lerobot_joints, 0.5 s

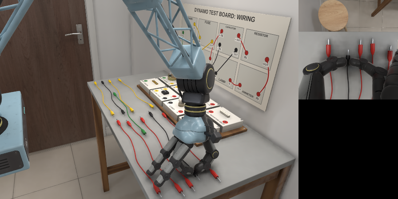R joints 51 42 40 114 122 -51 33, 590 -274 9, -11 -25 -96, -99 12 8, 4, tips 0 -16 158, 30 124 157, 0 12 160, -30 124 157. Torso joints 478. Camera 241 -652 503, 42 79 -46, 89 -46 0
{"j1.pos": 51.4, "j2.pos": 41.7, "j3.pos": 40.1, "j4.pos": 114.0, "j5.pos": 121.9, "j6.pos": -51.0, "j7.pos": 33.5, "grip.pos": 3, "thumb_x.pos": 0.0, "thumb_y.pos": -15.6, "thumb_z.pos": 158.4, "index_x.pos": 30.3, "index_y.pos": 124.4, "index_z.pos": 157.3, "middle_x.pos": 0.0, "middle_y.pos": 11.8, "middle_z.pos": 160.2, "ring_x.pos": -30.3, "ring_y.pos": 124.4, "ring_z.pos": 157.3, "t1.pos": 478.5}

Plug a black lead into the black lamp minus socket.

{"j1.pos": 55.3, "j2.pos": 39.0, "j3.pos": 46.8, "j4.pos": 114.0, "j5.pos": 127.9, "j6.pos": -52.7, "j7.pos": 22.1, "grip.pos": 0, "thumb_x.pos": 0.0, "thumb_y.pos": -9.9, "thumb_z.pos": 155.2, "index_x.pos": 30.3, "index_y.pos": 112.2, "index_z.pos": 167.5, "middle_x.pos": 0.0, "middle_y.pos": 3.5, "middle_z.pos": 156.1, "ring_x.pos": -30.3, "ring_y.pos": 112.2, "ring_z.pos": 167.5, "t1.pos": 478.4}
